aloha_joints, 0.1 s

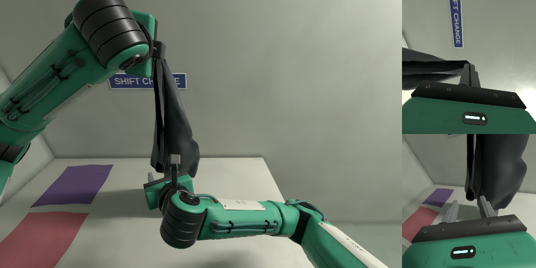R joints 58 8 -73 127 -2 -93 62, 503 118 1157, 86 40 -31, 42 -91 0, 53. L joints 98 30 -55 116 33 -101 141, 616 122 1470, 98 1 -20, 20 -18 96, 2. Torso joints 703. Base. Head 0 31. Camera 145 1 1516, 85 0 -52, 0 -100 0
[1.704, 0.523, -0.965, 2.033, 0.577, -1.762, 2.454, 0.02, 1.016, 0.136, -1.267, 2.219, -0.029, -1.631, 1.083, 0.48, 0.703, 0.000, 0.000, 0.000, 0.000, 0.549]

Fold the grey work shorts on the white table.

[1.703, 0.523, -0.964, 2.034, 0.574, -1.761, 2.456, 0.00, 1.013, 0.132, -1.264, 2.166, -0.031, -1.579, 1.080, 0.48, 0.703, 0.000, 0.000, 0.000, 0.000, 0.550]
